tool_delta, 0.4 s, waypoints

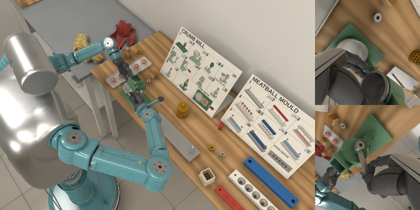R -121 1077 813, -57 -23 79, -7 97 23, 0, tips 32 78 94, 29 110 121, 5 40 64. L -119 1150 941, 55 1 -84, -2 -100 -3, 61, tips 16 -9 124, 24 -85 126, 7 -85 125. Base. Camera 2150, 1 83 56, 100 -1 0

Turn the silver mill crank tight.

R505490503500500500500t500500500i499498500m500500500 L500500500500500500485t500483499i499509500m499508499 B500500500
